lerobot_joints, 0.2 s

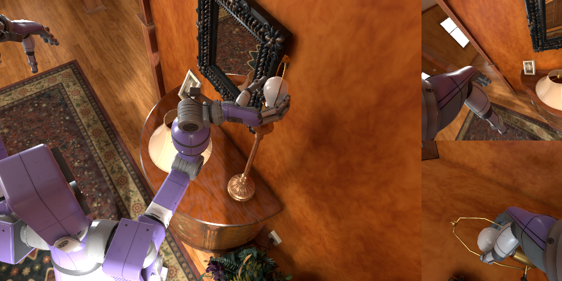R joints 92 13 5 103 -62 -77 94, 404 -478 704, 75 -61 26, -63 -78 0, 62, tips 16 8 125, 21 85 125, 4 86 126, -12 81 122. L joints 147 25 -68 52 80 -115 27, 447 193 635, 0 0 -100, -100 0 0, 96, tips 15 12 123, 21 -106 124, 4 -106 125, -13 -107 122. Torso joints 525. Camera -82 -401 1246, 50 8 -87, 20 -98 3
{"right_j1.pos": 92.2, "right_j2.pos": 12.7, "right_j3.pos": 5.1, "right_j4.pos": 102.7, "right_j5.pos": -62.5, "right_j6.pos": -77.2, "right_j7.pos": 93.7, "right_grip.pos": 65, "right_thumb_x.pos": 16.3, "right_thumb_y.pos": 8.3, "right_thumb_z.pos": 124.7, "right_index_x.pos": 21.5, "right_index_y.pos": 85.3, "right_index_z.pos": 125.5, "right_middle_x.pos": 3.8, "right_middle_y.pos": 85.9, "right_middle_z.pos": 125.5, "right_ring_x.pos": -12.5, "right_ring_y.pos": 81.0, "right_ring_z.pos": 121.7, "left_j1.pos": 146.6, "left_j2.pos": 25.0, "left_j3.pos": -67.8, "left_j4.pos": 52.2, "left_j5.pos": 80.0, "left_j6.pos": -115.2, "left_j7.pos": 26.6, "left_grip.pos": 100, "left_thumb_x.pos": 15.0, "left_thumb_y.pos": 12.0, "left_thumb_z.pos": 123.1, "left_index_x.pos": 21.1, "left_index_y.pos": -105.7, "left_index_z.pos": 124.2, "left_middle_x.pos": 4.0, "left_middle_y.pos": -106.2, "left_middle_z.pos": 125.3, "left_ring_x.pos": -12.5, "left_ring_y.pos": -106.9, "left_ring_z.pos": 121.5, "t1.pos": 524.8}

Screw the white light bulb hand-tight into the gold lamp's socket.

{"right_j1.pos": 92.2, "right_j2.pos": 12.7, "right_j3.pos": 5.0, "right_j4.pos": 102.6, "right_j5.pos": -62.5, "right_j6.pos": -77.2, "right_j7.pos": 93.7, "right_grip.pos": 71, "right_thumb_x.pos": 15.4, "right_thumb_y.pos": 4.7, "right_thumb_z.pos": 124.7, "right_index_x.pos": 21.4, "right_index_y.pos": 87.4, "right_index_z.pos": 125.5, "right_middle_x.pos": 3.8, "right_middle_y.pos": 89.0, "right_middle_z.pos": 125.6, "right_ring_x.pos": -12.4, "right_ring_y.pos": 89.0, "right_ring_z.pos": 121.7, "left_j1.pos": 146.5, "left_j2.pos": 25.0, "left_j3.pos": -67.8, "left_j4.pos": 52.2, "left_j5.pos": 80.0, "left_j6.pos": -115.2, "left_j7.pos": 26.6, "left_grip.pos": 100, "left_thumb_x.pos": 15.0, "left_thumb_y.pos": 12.0, "left_thumb_z.pos": 123.1, "left_index_x.pos": 21.1, "left_index_y.pos": -105.7, "left_index_z.pos": 124.2, "left_middle_x.pos": 4.0, "left_middle_y.pos": -106.2, "left_middle_z.pos": 125.3, "left_ring_x.pos": -12.5, "left_ring_y.pos": -106.9, "left_ring_z.pos": 121.5, "t1.pos": 524.9}
